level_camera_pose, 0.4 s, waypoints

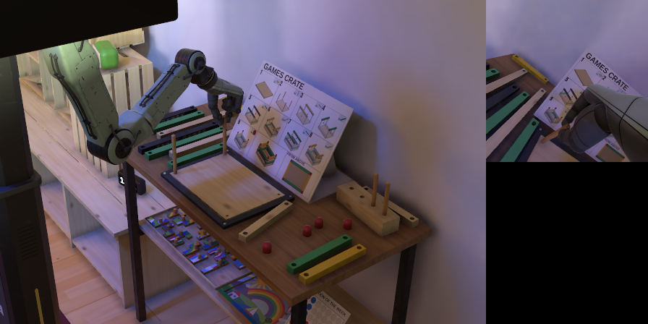R -53 1143 2130, 2 100 -1, 81 -1 58, 0, tips 20 42 148, 22 67 151, 8 54 76, -13 52 67. Base. Camera 1289, 0 52 85, 100 0 0
R487786783502600499581499558000t500500500i500500500m500500500r500500500 B500500500

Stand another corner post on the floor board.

R486786783502600499581499558006t494497500i505504500m500499504r500499504
